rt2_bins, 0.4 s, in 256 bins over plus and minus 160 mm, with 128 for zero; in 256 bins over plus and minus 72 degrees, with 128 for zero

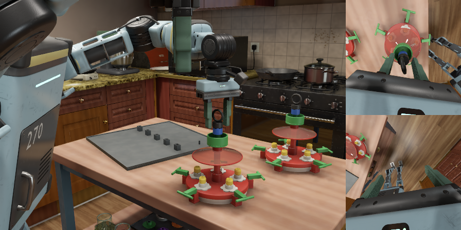R 423 -266 423, 0 0 -100, 0 -100 0, 110. L 539 121 210, 0 -2 -100, -93 -37 1, 46. Base. Camera 399 -795 473, 2 97 -25, 100 -2 -2

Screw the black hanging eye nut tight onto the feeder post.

0 128 128 128 128 128 128 0 128 128 128 128 128 128 237 128 128 128
